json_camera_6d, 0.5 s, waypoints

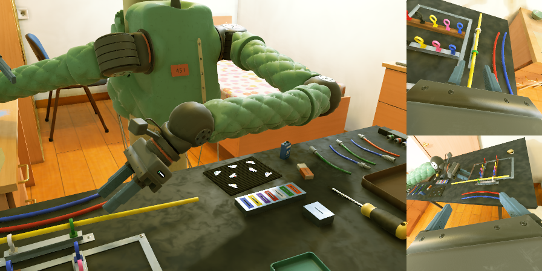R -479 -108 751, 69 65 -33, -67 41 -62, 110. L -178 117 646, -74 66 -8, -43 -39 81, 42. Camera 1260, 1 -91 -42
{"right": {"position": [-0.479, -0.108, 0.751], "rotation": [0.265, -0.646, -0.716, -0.674, 0.408, -0.617], "gripper": 0.110}, "left": {"position": [-0.178, 0.117, 0.646], "rotation": [-0.506, -0.642, -0.576, -0.435, -0.386, 0.813], "gripper": 0.042}}

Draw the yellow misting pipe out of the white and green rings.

{"right": {"position": [-0.479, -0.109, 0.751], "rotation": [0.265, -0.646, -0.716, -0.674, 0.407, -0.617], "gripper": 0.110}, "left": {"position": [-0.202, 0.154, 0.650], "rotation": [-0.505, -0.643, -0.576, -0.438, -0.384, 0.813], "gripper": 0.042}}
